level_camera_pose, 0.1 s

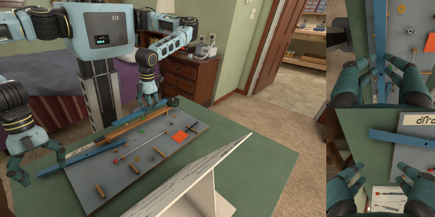R -326 406 294, 18 97 -19, 73 0 68, 69, tips 19 -43 128, 19 42 128, -19 42 128, -19 -43 128. L -59 395 628, 0 100 0, 69 1 -73, 15, tips 18 16 131, 19 -15 131, -19 -15 131, -19 17 132. Base. Camera 1274, 2 54 84, 100 -3 0
R418602324518597481573500568069t500500500i500500500m500500500r500500500 L485599407500600500569501427015t500500500i500500500m500500500r500500500 B500500500

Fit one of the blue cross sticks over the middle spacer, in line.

Rm500500501 L485604407499600500569501427000t500492497i500513495m500513495r500487496
